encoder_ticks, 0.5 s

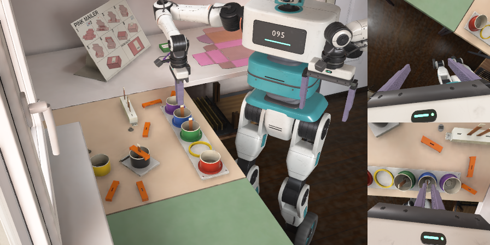R joints 62 84 -68 134 -96 88 91, 310 -334 117, 0 0 -100, -67 -75 0, 16. L joints -25 130 42 119 -54 81 -131, 358 257 298, 0 0 -100, 0 -100 0, 128. Torso joints 383. Base. Camera 1559 535 1079, -67 -46 -58, -55 84 -3
2755,3003,1270,3568,950,3044,3082,16,1768,3522,2521,3407,1432,2973,559,128,383,0,0,2048

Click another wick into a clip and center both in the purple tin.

2748,3084,1296,3401,1003,3023,3256,19,1768,3522,2521,3407,1432,2973,559,128,383,0,0,2048
